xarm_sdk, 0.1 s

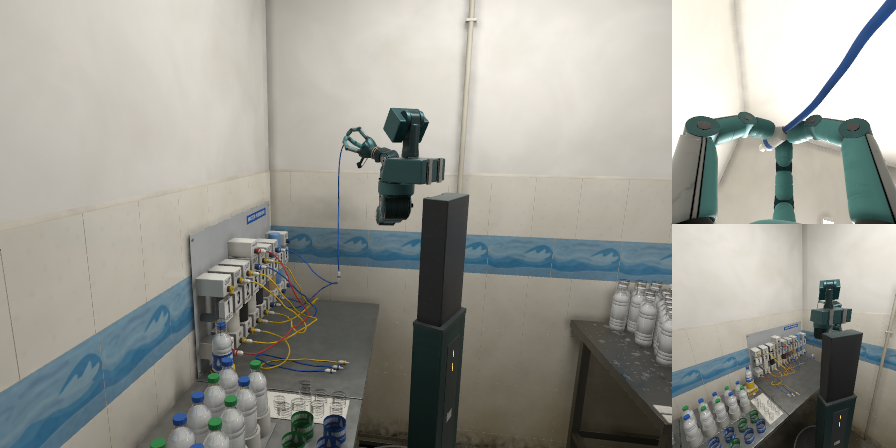R 447 -202 869, 81 32 50, -47 85 23, 12, tips 0 -19 137, 10 6 135, -10 6 136. Base. Camera -641 1378 849, 57 -80 -20, -81 -59 1
arm.set_servo_cartesian([446.7, -201.6, 869.2, 24.9, 56.8, 50.4])
arm.set_gripper_position(66)
arm.move_thumb(0.0, -19.1, 136.7)
arm.move_index(9.9, 5.7, 134.6)
arm.move_middle(-10.1, 5.8, 135.9)
base.move(0.0, 0.0, 0.0)

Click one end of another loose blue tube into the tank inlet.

arm.set_servo_cartesian([448.2, -201.7, 868.9, 24.9, 56.9, 50.4])
arm.set_gripper_position(0)
arm.move_thumb(0.0, -2.9, 127.4)
arm.move_index(-3.1, -2.3, 123.5)
arm.move_middle(3.0, -2.2, 122.9)
